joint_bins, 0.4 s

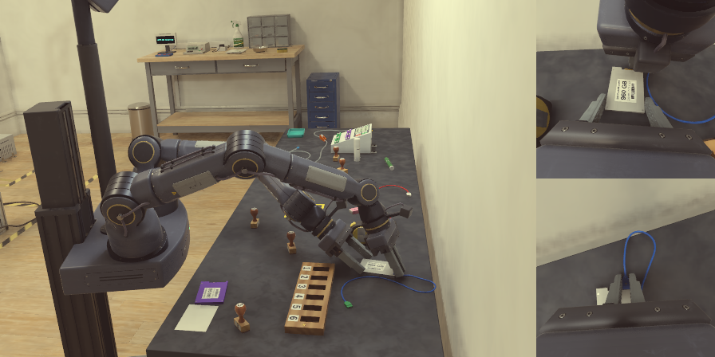R joints 6 66 5 50 132 -46 47, 736 -287 20, 38 -20 -90, -46 -89 0, 13. L joints -8 97 60 59 46 -47 65, 658 -224 17, 70 -35 -62, -45 -89 0, 69. Torso joints 482. Base. Camera 374 -1546 733, 3 94 -33, 100 -5 -6

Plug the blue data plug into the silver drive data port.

129 133 131 116 130 123 121 0 131 127 133 134 125 123 127 137 126 128 128 128
